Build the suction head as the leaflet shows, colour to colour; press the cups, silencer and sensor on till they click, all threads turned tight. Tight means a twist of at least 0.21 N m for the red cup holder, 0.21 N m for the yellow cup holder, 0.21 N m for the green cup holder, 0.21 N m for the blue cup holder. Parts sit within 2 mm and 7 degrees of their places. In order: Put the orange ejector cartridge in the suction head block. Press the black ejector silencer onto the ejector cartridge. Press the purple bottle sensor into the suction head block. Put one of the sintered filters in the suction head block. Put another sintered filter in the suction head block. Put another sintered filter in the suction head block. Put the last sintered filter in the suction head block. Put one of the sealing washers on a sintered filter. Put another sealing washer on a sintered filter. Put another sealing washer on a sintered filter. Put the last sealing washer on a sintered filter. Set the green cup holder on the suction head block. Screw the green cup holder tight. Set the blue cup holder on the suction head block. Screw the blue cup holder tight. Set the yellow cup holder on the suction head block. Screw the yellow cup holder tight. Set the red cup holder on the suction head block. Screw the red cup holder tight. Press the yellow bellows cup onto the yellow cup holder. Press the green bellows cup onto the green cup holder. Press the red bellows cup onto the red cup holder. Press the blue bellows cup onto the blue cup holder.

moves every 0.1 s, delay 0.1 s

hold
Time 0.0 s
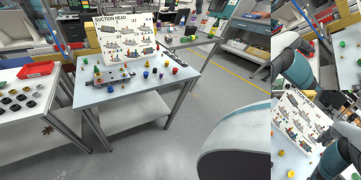C545 R558515399500600500438500578119t521486652i530630654m506630655e644532327 L418529353500600500561500421119t522514652i530370654m506370654e371511242

hold
Ri501500500m501500500
Ri503500500m502500500
Rm503500500
Ri503501500
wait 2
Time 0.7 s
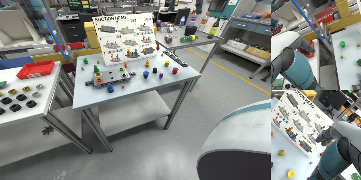C545 R558515399500600500438500578119t521486652i534630653m509630655e644532327 L418529353500600500561500421119t522514652i530370654m506370654e371511242

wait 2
B498497506
B492491521
B485482540
B480475555
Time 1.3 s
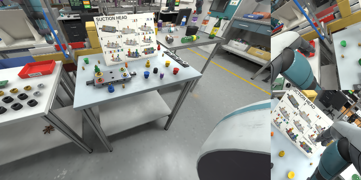C545 R558515399500600500438500578119t521486652i534630654m509630655e643532328 L418530353500600500562500421119t522514652i530370654m506370654e372511239

B478472561
B479474558
B483480545
B490489526
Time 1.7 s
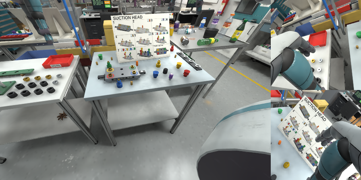C545 R558514399500600500438500578119t521486652i534630654m509630655e643532328 L418529353500600500561500421119t522514652i530370654m506370654e371511240

hold
hold
hold
hold
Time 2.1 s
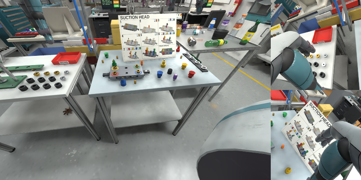C545 R558514399500600500438500578119t521486652i534630654m509630655e644532327 L418529353500600500561500421119t522514652i530370654m506370654e371511242

hold
hold
hold
hold
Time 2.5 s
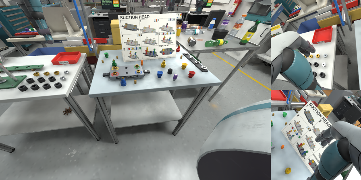C545 R558514399500600500438500578119t521486652i534630654m509630655e644532327 L418529353500600500561500421119t522514652i530370654m506370654e371511242

hold
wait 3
Re498503502
hold
hold
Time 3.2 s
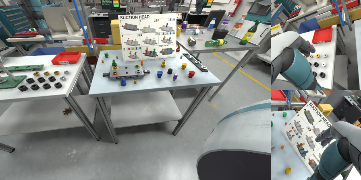C545 R558515399500600500438500578119t521486652i534630654m509630655e643533327 L418529353500600500561500421119t522514652i530370654m506370654e371511242

Re497505504 Le501500500
Re496507505 Le501500500
Re495510507
Re494510508
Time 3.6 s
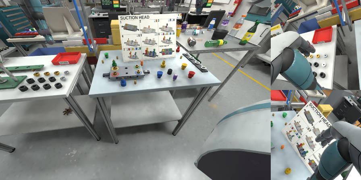C545 R558515399500600500438500578119t521486652i534630654m509630655e642536329 L418530353500600500561500421119t522514652i530370654m506370654e370511242

Re490513510
Re488517512
Re485519514
Re488515511
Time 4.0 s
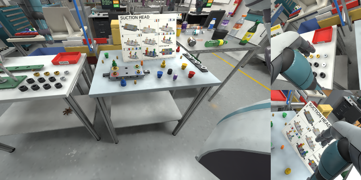C545 R558514399500600500438500578119t521486652i534630654m509630655e637542334 L418529353500600500561500421119t522514652i530370654m506370654e370511242

hold
hold
hold
hold
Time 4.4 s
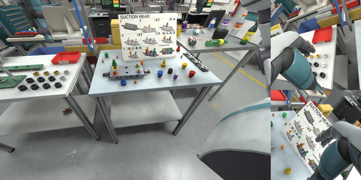C545 R558514399500600500438500578119t521486652i534630654m509630655e636543335 L418529353500600500561500421119t522514652i530370654m506370654e371511242

Re508491493
Re514482487
Re516479485
Re512483486
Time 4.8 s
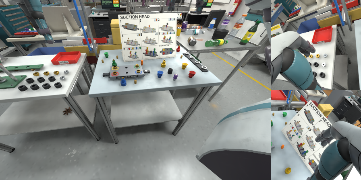C545 R558515399501600500438500578119t521486652i534630654m509630655e640538331 L418529353500600500561500421119t522514652i530370654m506370654e371511242

Re508488492
Re506490495
Re504495497
hold
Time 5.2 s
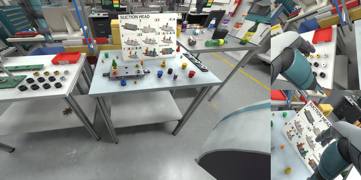C545 R558514399501600500438500578119t521486652i534630654m509630655e643533327 L418529353500600500561500421119t522514652i530370654m506370654e371511242

hold
hold
hold
hold
hold
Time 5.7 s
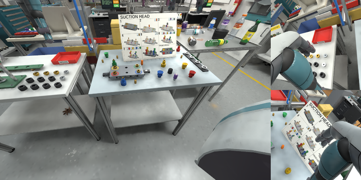C545 R558514399500600500438500578119t521486652i534630654m509630655e643533327 L418529353500600500561500421119t522514652i530370654m506370654e371510242

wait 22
R494507501500499500500t500503501i500497501m500497500
R488515502500498500500t500506501i500493501m500493500
R480526503500497500500t500509501i500490501m500490500
R475531504500497500500t500510501i500490500m500489500
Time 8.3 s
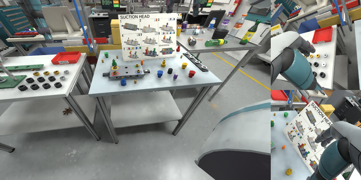C545 R554519400500600500436500577110t521492653i534623655m509624654e641538330 L418529353500600500561500421119t522514652i530370654m506370654e371510242

R470537505500496500500t500510500i500490500m500490500
R469538505500495500500t500511500i500490500m500490500
R468539504500495500500t500510500i500490500m500489500
R468539505500495500500t500510500i500490500m500489500
